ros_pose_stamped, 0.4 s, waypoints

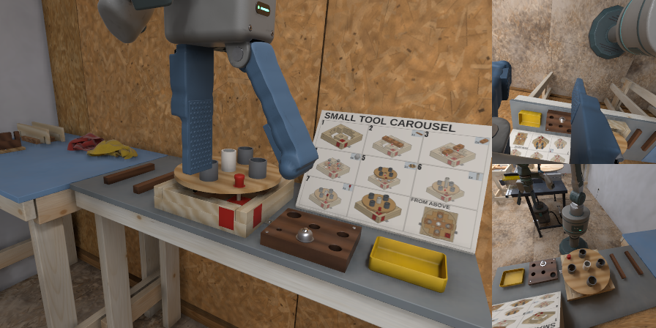R 306 -371 1103, 0 0 -100, 0 100 0, 90. Camera 102 -562 1182, 79 55 -28, 58 -82 4
pose: {position: {x: 0.3061, y: -0.3707, z: 1.1027}, orientation: {x: 0.000, y: -1.000, z: -0.001, w: 0.001}}
gripper: {position: 0.0900}

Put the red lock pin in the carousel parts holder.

pose: {position: {x: 0.3361, y: -0.3486, z: 1.0942}, orientation: {x: -0.020, y: -1.000, z: -0.001, w: -0.014}}
